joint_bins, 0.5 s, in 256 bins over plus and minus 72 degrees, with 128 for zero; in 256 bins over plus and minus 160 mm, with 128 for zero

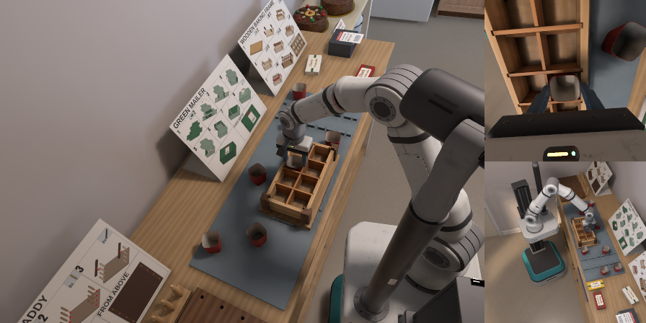R joints -55 28 108 0 44 68, 349 413 97, 1 0 -100, 22 98 0, 59. Torso joints 512. Base. Camera -346 292 1033, 56 26 -79, 23 -96 -15

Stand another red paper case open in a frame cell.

130 126 122 128 137 130 136 128 128 128 128
